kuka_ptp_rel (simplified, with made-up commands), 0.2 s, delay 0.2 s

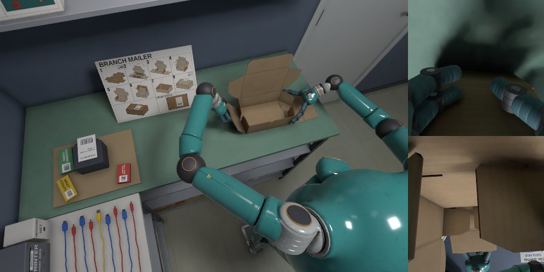R joints 50 40 -30 72 108 -74 -161, 528 -96 52, -1 86 -51, -100 0 2, 126, tips 0 -96 131, 12 80 143, -12 83 142. L joints 72 60 -56 77 106 -78 -150, 542 217 94, 1 -45 -89, 100 1 1, 28, tips 0 23 145, 12 -22 146, -12 -22 147. Torso joints 485. Base. Camera 41 486 959, 44 -14 -89, -28 -96 1

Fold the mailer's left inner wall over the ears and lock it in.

R: GRIP(125.8)
R: SET_thumb({thumb_x 0.0, thumb_y 4.6, thumb_z 3.2})
R: SET_index({index_x 0.0, index_y -6.5, index_z 2.7})
R: SET_middle({middle_x 0.0, middle_y -5.6, middle_z 2.5})
L: PTP_REL {A1 6.09, A2 -2.83, A3 -5.40, A4 3.58, A5 -5.23, A6 -2.19, A7 26.37}
L: GRIP(28.2)
